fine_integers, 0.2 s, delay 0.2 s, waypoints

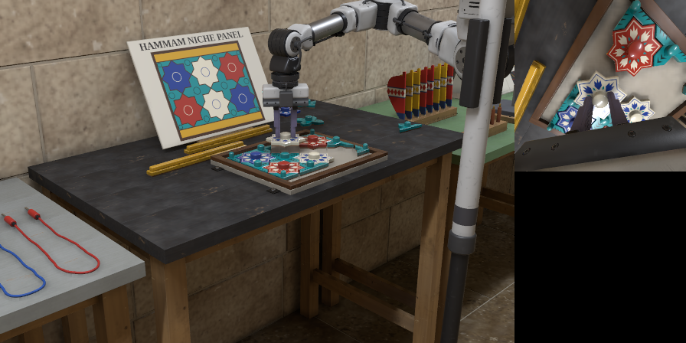R 544 339 66, 0 0 -100, -50 -87 0, 27. Base. Camera -694 1164 504, 81 -48 -34, -52 -85 -2
54390,33946,6561,30321,-8157,31,2709,0,0,0

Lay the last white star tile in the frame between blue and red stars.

54378,33959,4931,30325,-8158,26,2410,11,-36,-2
